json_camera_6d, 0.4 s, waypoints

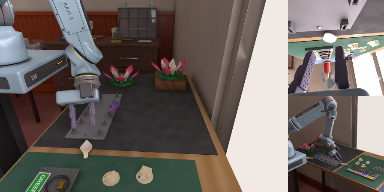R -141 68 481, 13 98 -16, 97 -10 20, 36. Camera 324, 0 -90 -44
{"arm": {"position": [-0.141, 0.068, 0.481], "rotation": [-0.180, 0.184, 0.966, 0.975, -0.100, 0.200], "gripper": 0.036}}

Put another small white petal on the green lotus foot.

{"arm": {"position": [-0.130, 0.114, 0.462], "rotation": [-0.194, 0.193, 0.962, 0.970, -0.110, 0.218], "gripper": 0.036}}
